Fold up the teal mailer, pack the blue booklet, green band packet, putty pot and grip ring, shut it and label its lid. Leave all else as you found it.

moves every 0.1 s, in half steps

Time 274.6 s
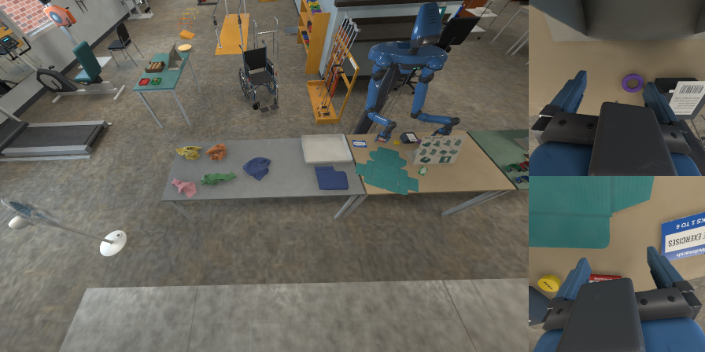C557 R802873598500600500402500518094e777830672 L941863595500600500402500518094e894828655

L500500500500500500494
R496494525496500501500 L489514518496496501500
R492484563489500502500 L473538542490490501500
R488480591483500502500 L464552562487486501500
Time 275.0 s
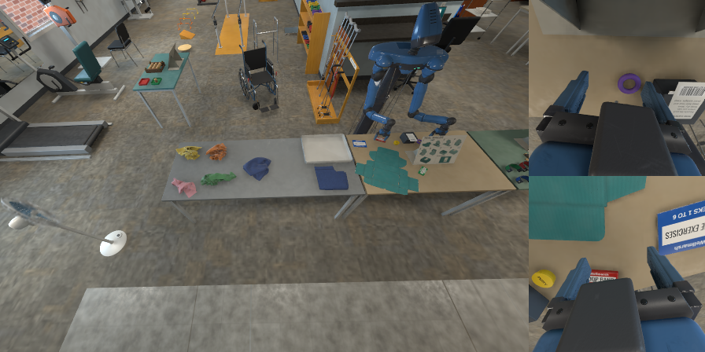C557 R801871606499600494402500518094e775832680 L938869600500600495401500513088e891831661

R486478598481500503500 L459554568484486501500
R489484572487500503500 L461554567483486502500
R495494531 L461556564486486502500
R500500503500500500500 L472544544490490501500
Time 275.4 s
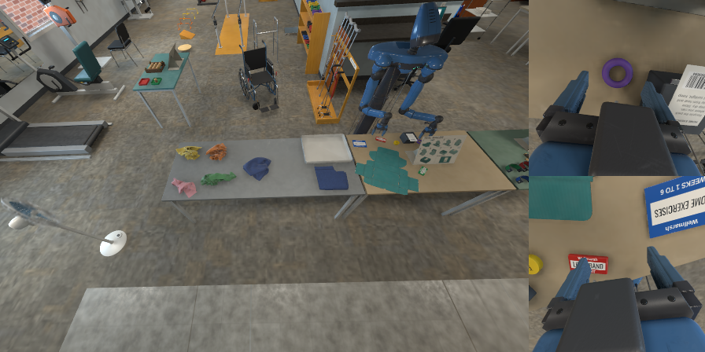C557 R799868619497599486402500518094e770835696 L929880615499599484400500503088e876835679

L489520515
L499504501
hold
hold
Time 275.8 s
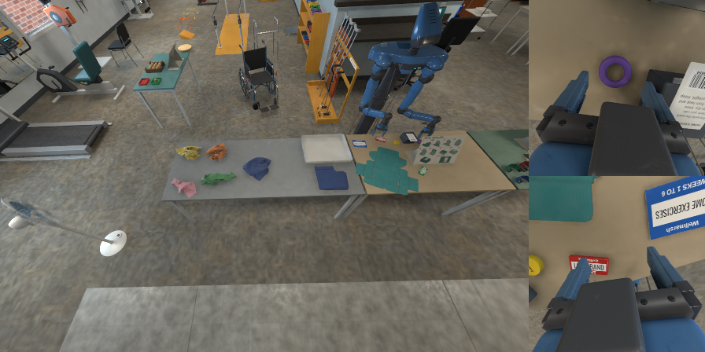C557 R799869618498599487402500518094e770835696 L929882615500599483400500502088e873835682

hold
hold
R500500500
L500500500
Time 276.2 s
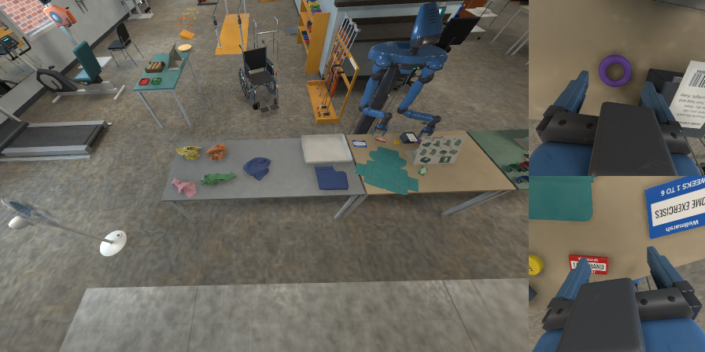C557 R799868619498599487402500518094e770835696 L929882616500599483400500502088e873835682

hold
hold
R500498503 L501502501
L501520499
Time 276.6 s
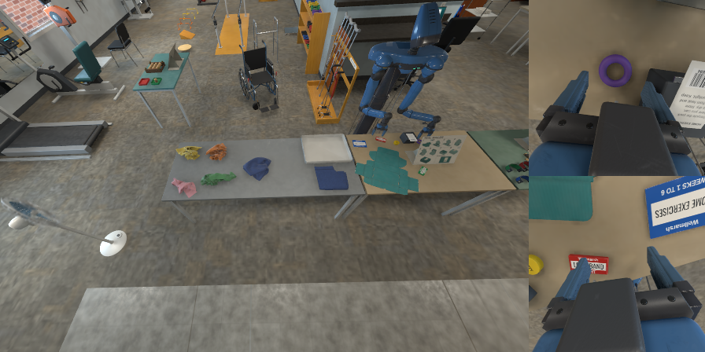C557 R799868619498599487402500518094e770835696 L929883616500599483400500502088e873835682

R500500500 L503538495
L503544495
L502540496
L500534497
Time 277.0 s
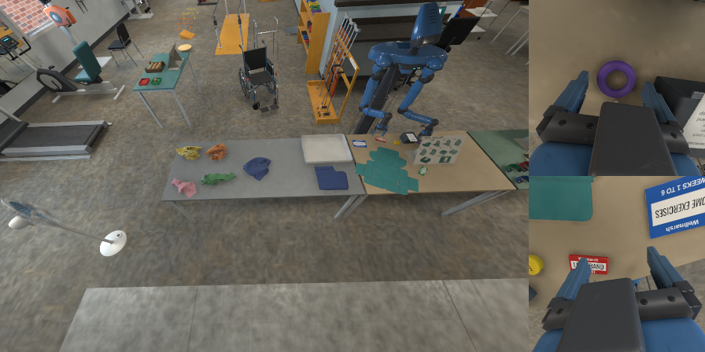C557 R799868619498599487402500518094e770835696 L929891615500599483400500502088e873835682

L500528497
L501516499
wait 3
R500500500500500500486 L499500501500500500460
L500500500500500500460
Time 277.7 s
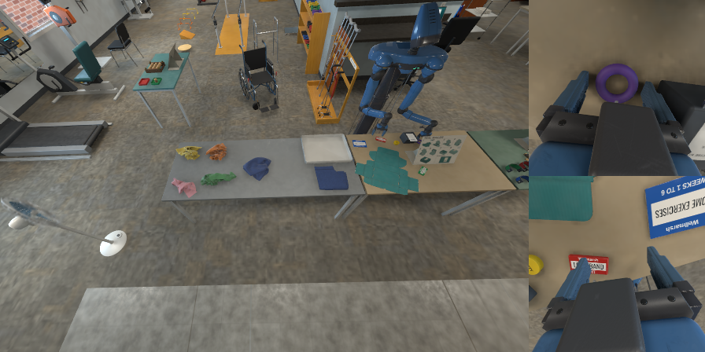C557 R799868619498599487402500518094e770835696 L929895614500599483400500502088e874835682

L500498500500500500460
hold
hold
L500500500500500500460
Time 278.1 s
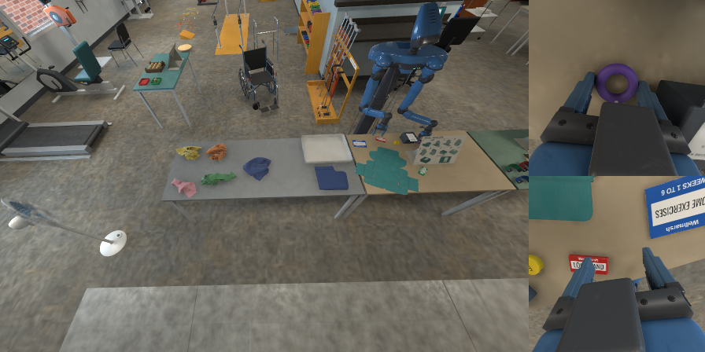C557 R799868619498599487402500518080e770835696 L929895614500599483400500502071e874835681

L500500500500500500460
L500500500500500500490
L500486500500500500490
L500460503500500500490
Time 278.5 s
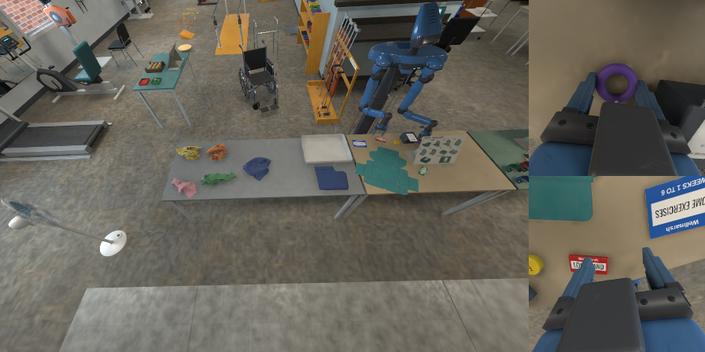C557 R799868619498599487402500518080e770835696 L929894614500599483400500502065e874835682

L500434506
L501418507499500499500
L501406504497500497500
L501398501496500496500
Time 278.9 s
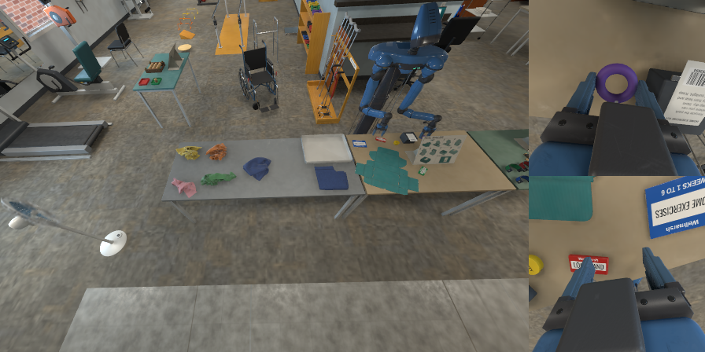C557 R799868619498599487402500518080e770835696 L930879615501598482400501502065e873835682

L493404498495498497500
L479418495495498497500
L455442492497500497500
L427468487
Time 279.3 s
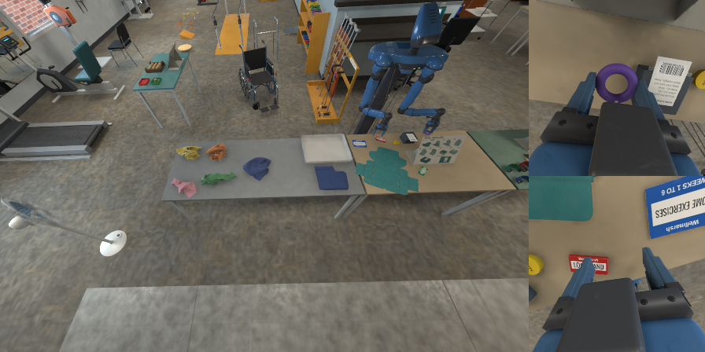C557 R799868619498599487402500518080e770835696 L925859615505598478400505501065e873835682

L407486486499500499500
L399494486
L396498485
L395500484497500500500
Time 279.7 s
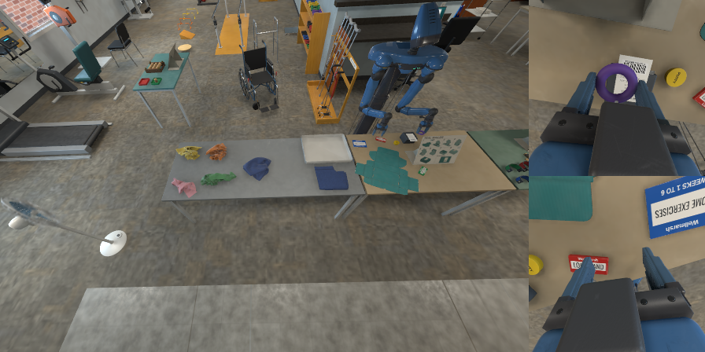C557 R799868619498599487402500518080e770835696 L906857612506597478400506501065e870834690

L420502488
L462502494
L492500497499500501500
hold
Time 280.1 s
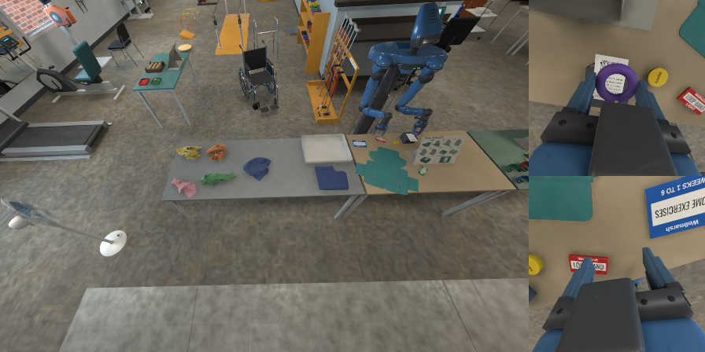C557 R799868619498599487402500518080e770835696 L893857610506597477400507500065e870834693

hold
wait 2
L499500499
hold
hold
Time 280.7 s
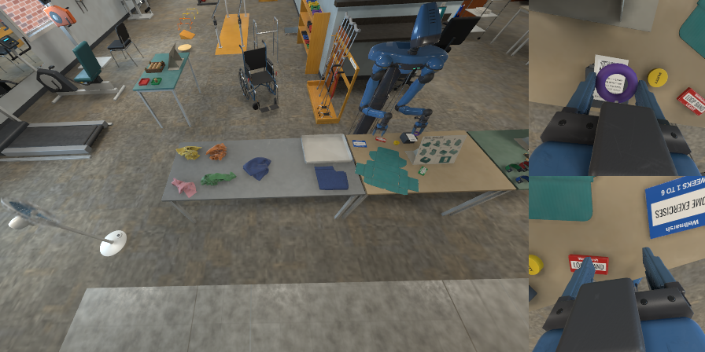C557 R799868619498599487402500518080e770835696 L893857610506597477400507501065e871834693

hold
B500500497
B499500487
B498501474
B497502461
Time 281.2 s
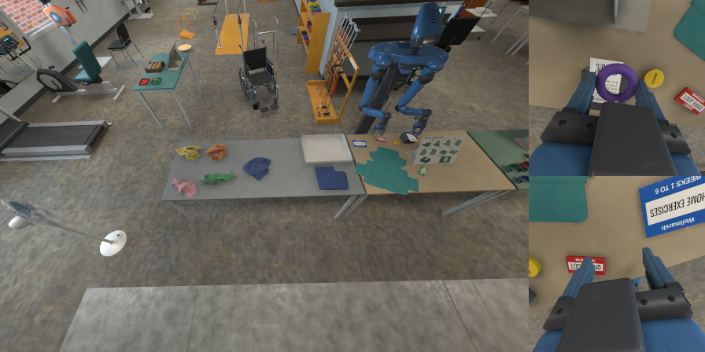C557 R796869620497599487402500522080e769835699 L889857607505597476400506505065e870834692

B496502449
B496503440
B495503432
B495503428
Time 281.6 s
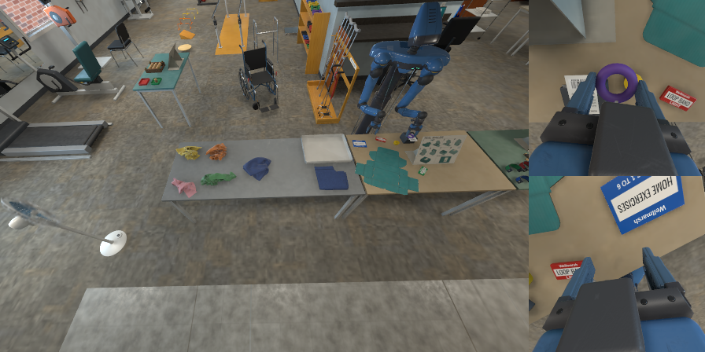C557 R782868628495599487408500539080e770835710 L871857599501597476403507522065e868834686

B495503426
B495503428
B495503431
B496503439
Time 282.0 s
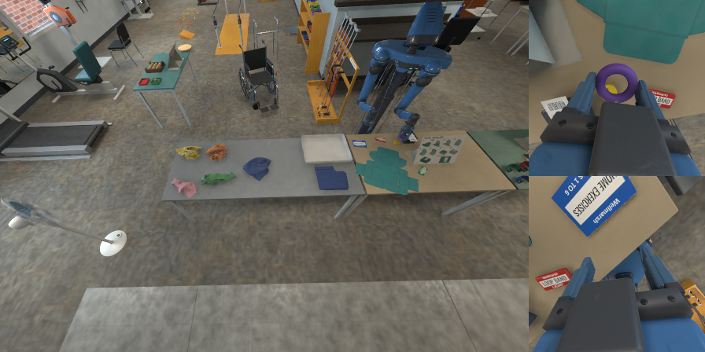C557 R766869641492599489419500558080e773835724 L847857594496597476410507543065e863834679

B497502448
L501500499 B497501459
B498501471
B499501485
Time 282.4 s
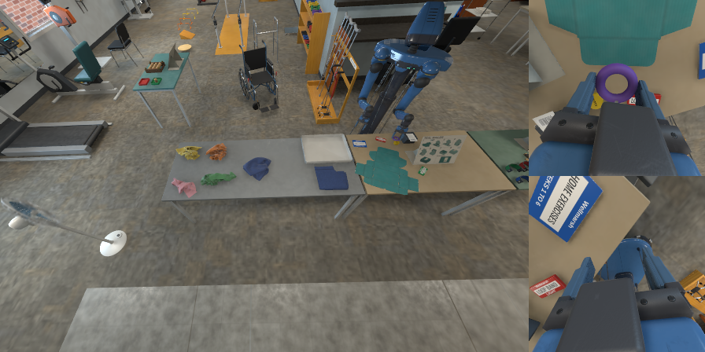C557 R759868651491599490427500568080e776835732 L833857593493597477416507554065e859834675

hold
hold
R500502492500498500500 B500500500
R498512456501486499500 L499500499
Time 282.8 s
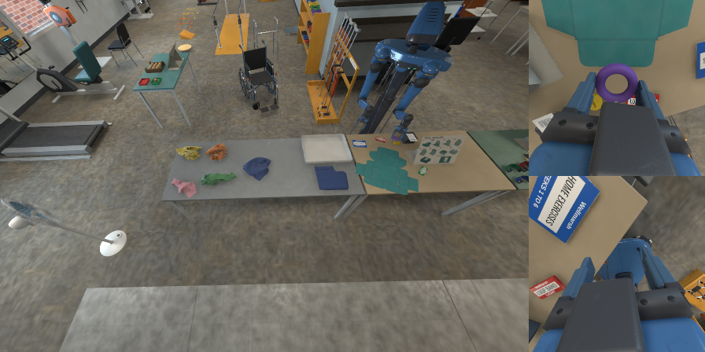C557 R758869650491599490427500568080e776835732 L832857592492597477417507555065e859834675

R498524416501472499500 L496500498500502500500
R498530395501466499500
R499532394503466500500 L497500497
R498530395503466500500
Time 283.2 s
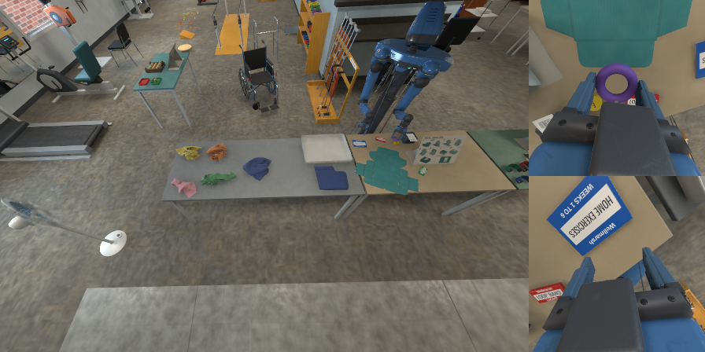C557 R758875630494599490413499550080e773831713 L831857592492597477417507556065e859834674

R499530397501466499500
R499530397500466497500
R497528398500466497500
R497526406501470499500
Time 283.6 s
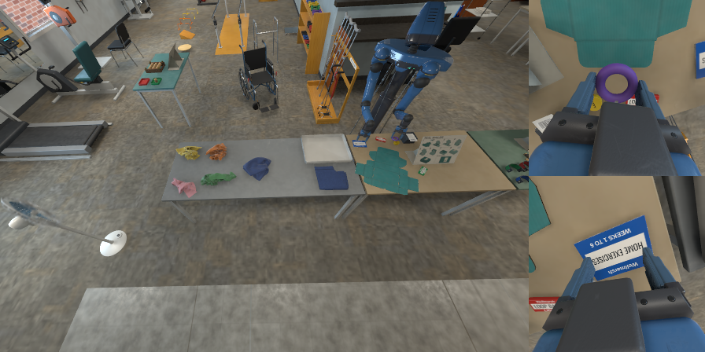C557 R757882607498600491403500526080e770822692 L831857592492597477417507556065e859834674

R498524416500474500500
R500518433500478500500
R502506466
R500500492 L501498501
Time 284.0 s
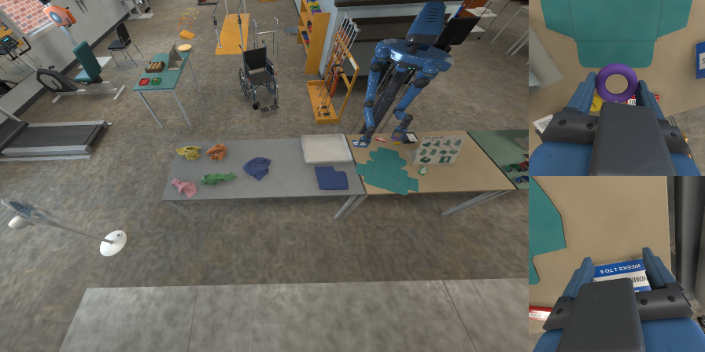C557 R757886594499600492401500511080e768810676 L831857592492597477417507556065e859834674

hold
hold
hold
hold
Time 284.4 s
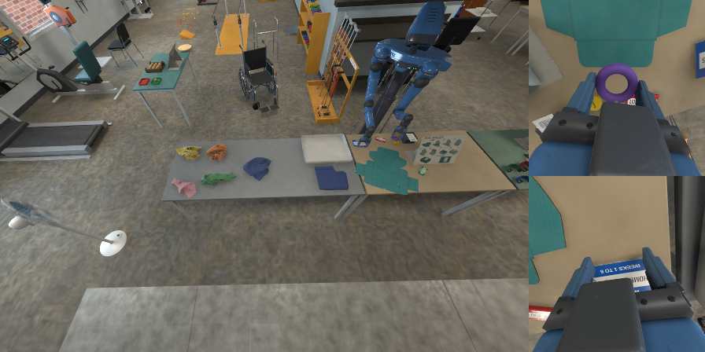C557 R757886594499600492401500511080e768810676 L831857592492597477417507556065e859834674

R500500497
hold
hold
hold
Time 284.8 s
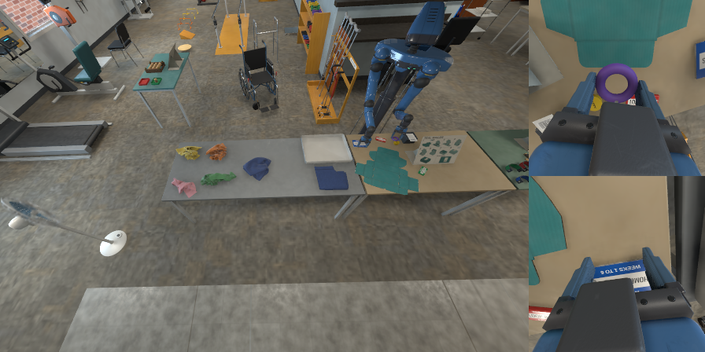C557 R757886593499600492401500511080e768810676 L831857592492597477417506556065e859834674

R501522504499498499500
R502544506
R501544507
R500528506499500501500
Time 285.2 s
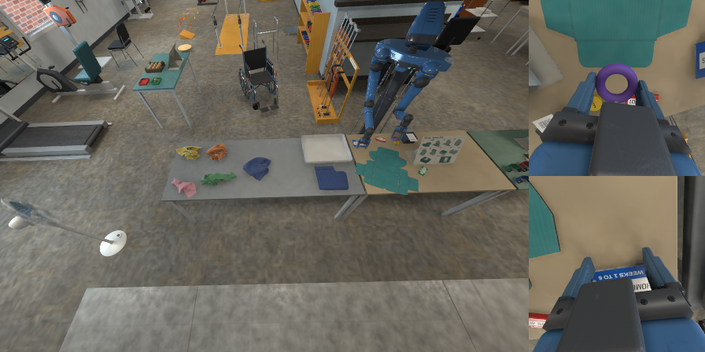C557 R757893594500600491401501510080e768809675 L831857592492597477417507556065e859834674

R501516510
R503508516500498500500
R508504527500492500500
R509500537500486500500
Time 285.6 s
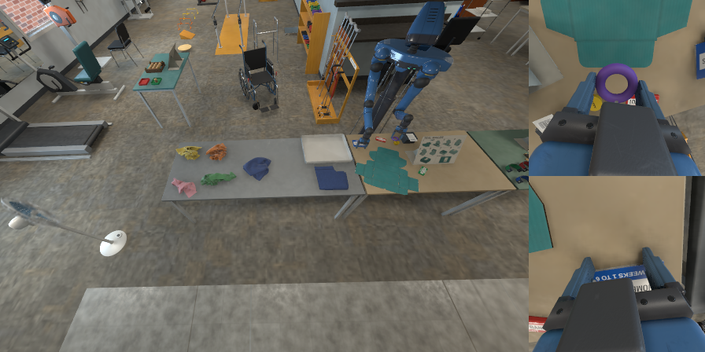C557 R758895598500600491400500508080e769813679 L831857592492597477417506556065e859834674

R511502546500482500500
R508502551500484500500
R505500560
R500500567
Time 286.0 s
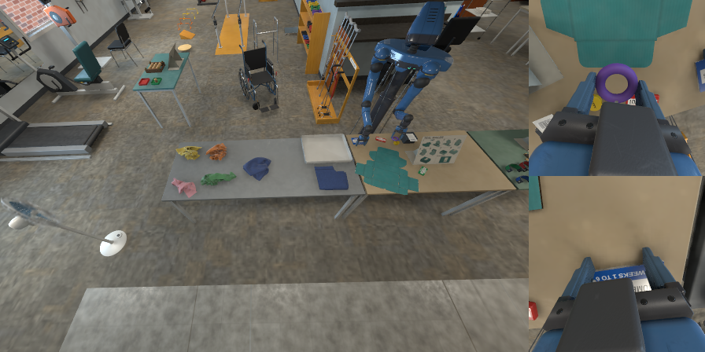C557 R760895607501600491400500498080e770823692 L831857592492597477417506556065e859834674

R498502566
R498502564
R498502558
R499500549
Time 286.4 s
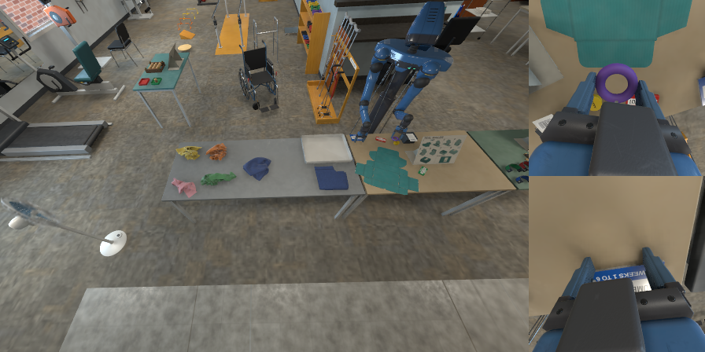C557 R760895622501600490400500498080e772829706 L831857592492597477417506556065e859834674

R497500545
R499500541
R500500527
hold
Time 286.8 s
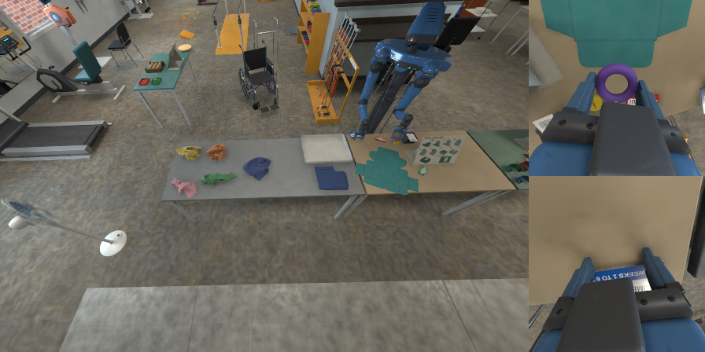C557 R759895631501600491400500498080e773832715 L831857592492597477417506556065e859834674

hold
hold
R500474497500498500470
R500450497500500500500
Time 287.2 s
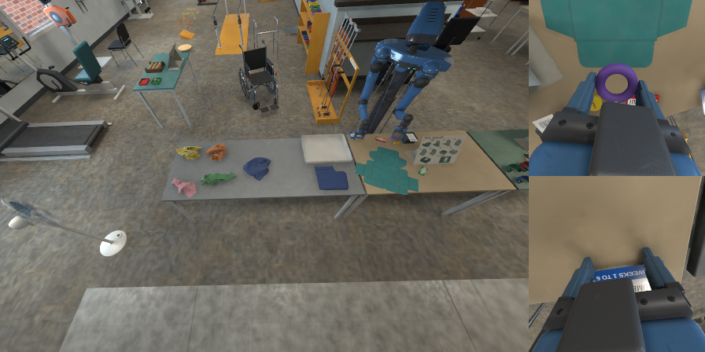C557 R759895631501600491400500498080e773832715 L831857592492597477417507556065e859834674

R501450510496512496500
R501464526492524488500
R502480536487534482500
R502492538486542481500
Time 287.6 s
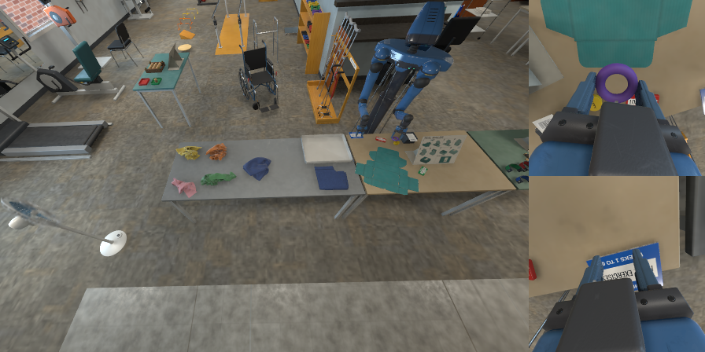C557 R760885635506599484401508513050e773833722 L831857592492597477417506556065e859834674

R502498538484544479500
R502498538483544478500
R502498538484544479500
R501496537484544479500
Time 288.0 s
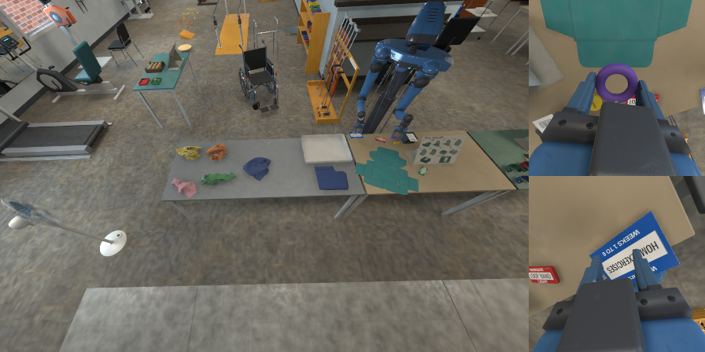C557 R760884643514594469414527543050e777835737 L831857592492597477417506556065e859834674

R501496537484544479500
R501498540483544478500
R499498538481542479500
R498498540480542478500
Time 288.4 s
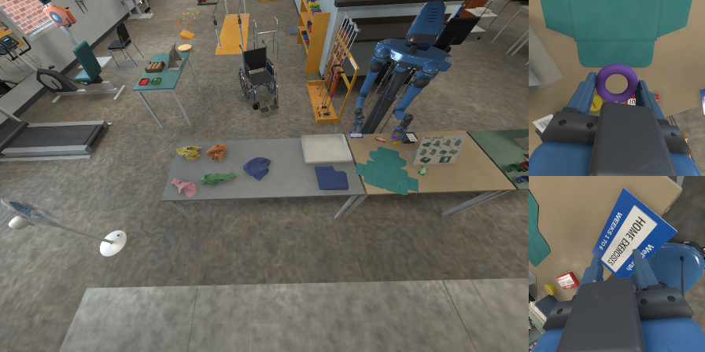C557 R760884652516587452438546563050e784833752 L831857592492597477417506556065e859834674

R498502540477540477500
R498504540474538477500
R498504540473538479500
R498504540473538479500
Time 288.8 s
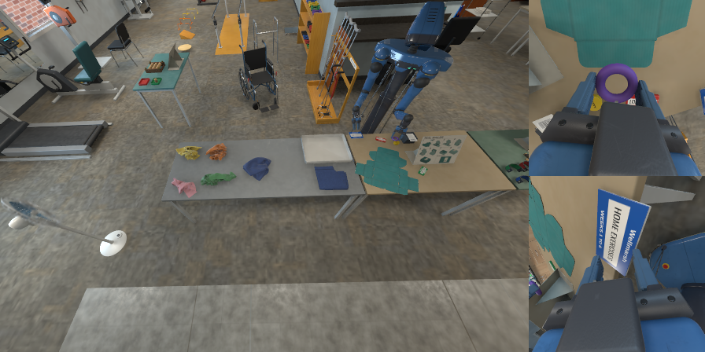C557 R759884660513573433468567567050e796828765 L831857592492597477417506556065e859834674

R498506540473536479500
R497510535471534480500
R496530520473526484500
R497546505474516489500
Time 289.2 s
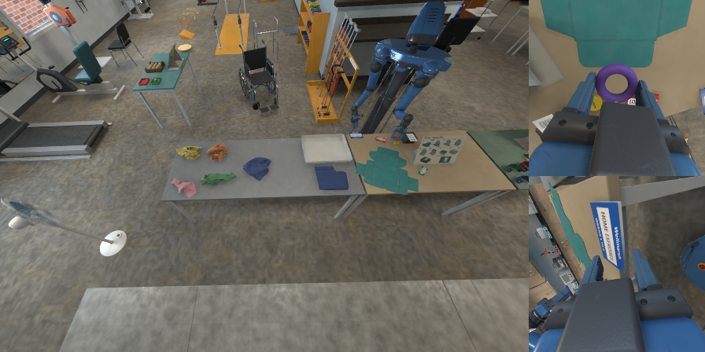C557 R759886667505558419492581558050e807823769 L831857592492597477417507556065e859834674

R497534500483508493500
hold
hold
hold
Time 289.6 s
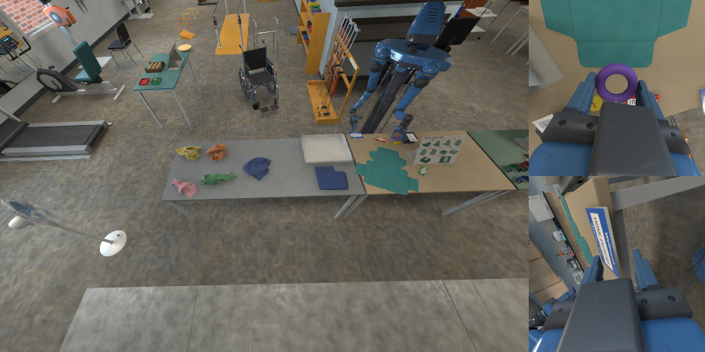C557 R758892667502550413499587550050e808824766 L831857592492597477417507556065e859834674

hold
hold
R504508480500502500500
R508514461
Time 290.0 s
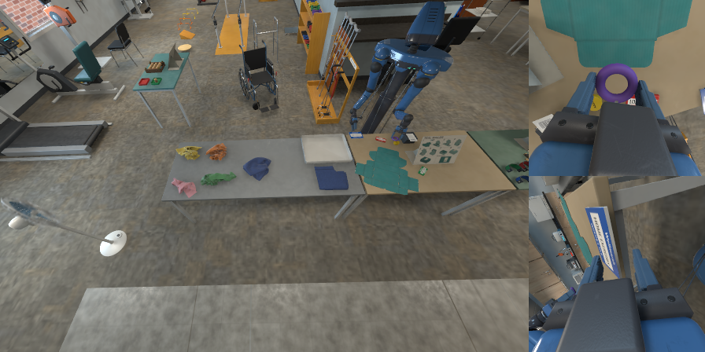C557 R759893666502550413499587550050e805825768 L831857592492597477417506556065e859834674

R505512455
R504510459
R502506460
R503504465
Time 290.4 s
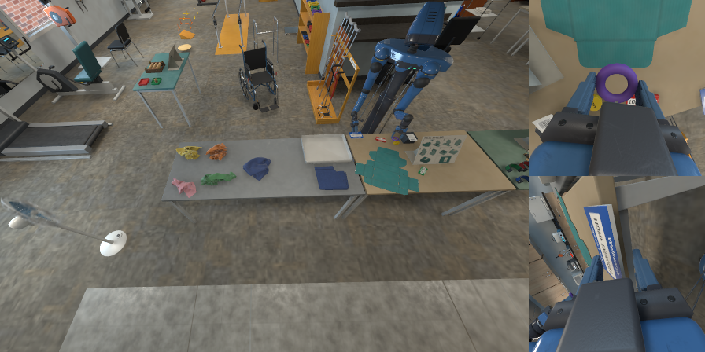C557 R760895656502550413499587550050e795828767 L831857592492597477417507556065e859834674

R503502479
hold
R500500500
hold
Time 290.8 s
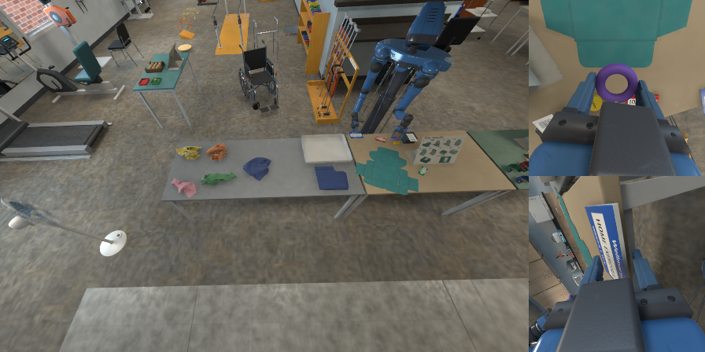C557 R760895654502550413499587550050e793828766 L831857592492597477417506556065e859834674

R500500500500500500460
R500500500500500500460
R500500500500500500460
hold
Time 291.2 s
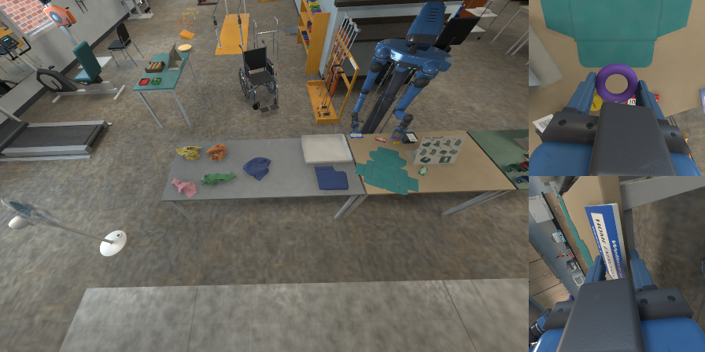C557 R760896654502550413499587550042e793828766 L831857592492597477417507556065e859834674

R500498500500500500460
R500498500500500500473
hold
hold
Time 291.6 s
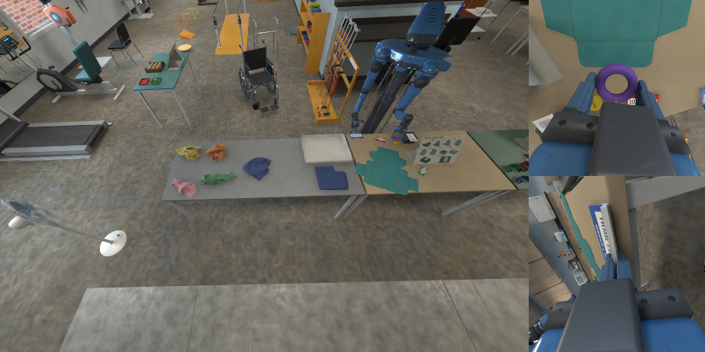C557 R760894653501548413499587548007e793828766 L831857592492597477417506556065e859834674

R501508504 L492498500499502501500
R500494506 L457488500490506509500
R500472508506500500500 L422478503482510519500
R501450513508500500500 L406472506477512523500
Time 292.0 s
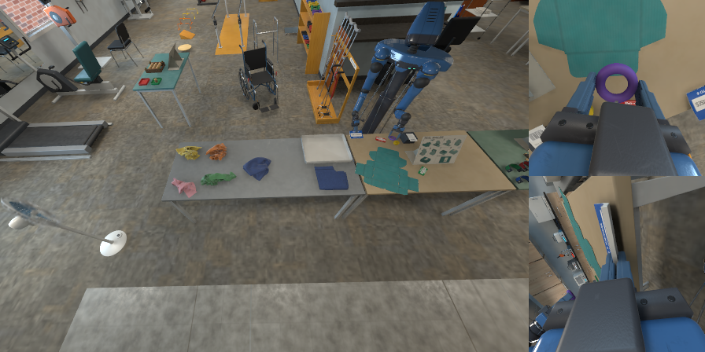C557 R760891654501550413499587550007e794828768 L823855592485594471419505558065e861834676

R499436517510500502500 L405470507477512526500
R492432521511498506500 L405468507477512526500
R480432520512496511500 L403468506477512526500
R464440516517492522500 L403470506477512526500
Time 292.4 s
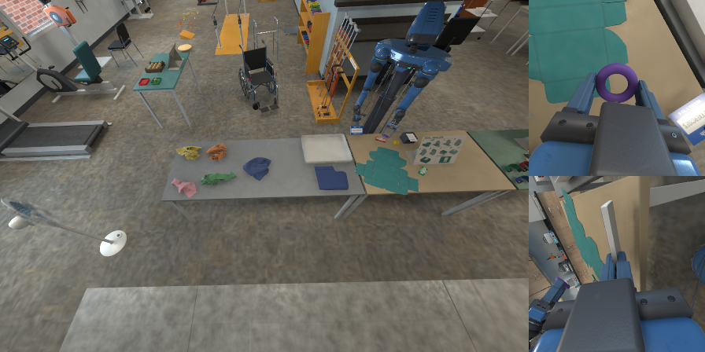C557 R757875659500558419492581558007e799825772 L799847594463582456424501566065e865833676

R447448515521490532500 L410472505479512524500
R434452513523488538500 L443482505486508515500
R430454514524486543500
R427454514524484543500
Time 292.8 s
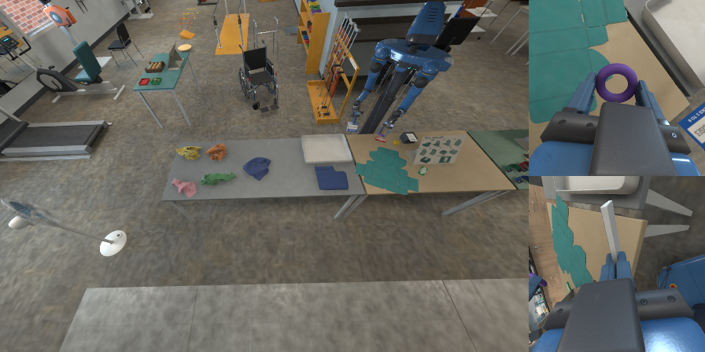C557 R745866662490569428468566568007e800827767 L789844595455575452427500569065e867833675

R427454514524484543500 L501498499499500501500
R427454514526484544500
R427452511526486544500
R427452511524486543500
